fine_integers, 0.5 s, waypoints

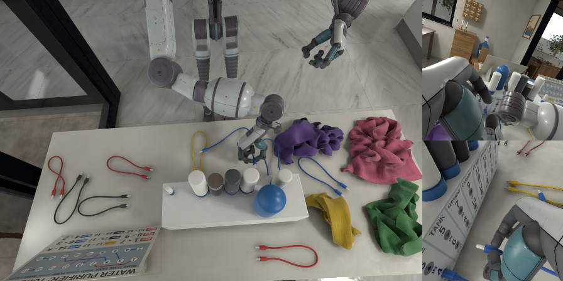R 732 107 69, 50 24 -83, 2 -96 -27, 0, tips 25 44 133, 27 71 136, 9 56 79. L 470 298 356, 24 -79 -56, -97 -17 -18, 12, tips 24 -36 133, 26 -81 135, 9 -55 93. Base. Camera 1049 -53 970, -43 -2 -90, 6 100 -5
73166,10708,6857,-27752,798,-7548,0,2496,4410,13306,2690,7143,13569,884,5577,7871,46962,29813,35650,17863,-16416,11074,1165,2396,-3570,13318,2582,-8083,13530,877,-5468,9251,0,0,0

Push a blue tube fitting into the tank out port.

73992,10674,3329,-27709,1042,-7685,0,2892,6508,12105,3183,5052,12252,886,5574,7880,46959,29797,35689,17856,-16418,11086,1190,2329,-3613,13349,2550,-8052,13524,877,-5472,9264,2,-2,0
